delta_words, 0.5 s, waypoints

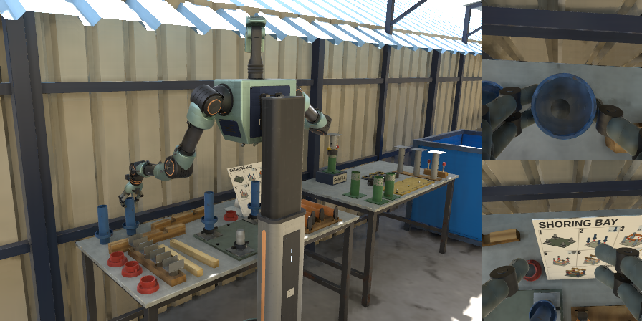R 48 409 2275, -35 86 38, 74 0 67, 62, tips 0 -40 145, 12 39 147, -12 39 147. L -560 655 1934, -34 86 39, 75 0 66, 39, tips 0 30 145, 12 -25 146, -12 -26 146. Base. Camera 827, 0 22 98, 100 -1 0

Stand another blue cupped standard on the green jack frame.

R right 2 up 1 near 1 tipaway 0 close 1t500500501i500500500m500500500 L right 143 up 123 near 75 tipnear 1 cw 12 tipright 1 close 15t500472489i500523492m500524492 B500500500
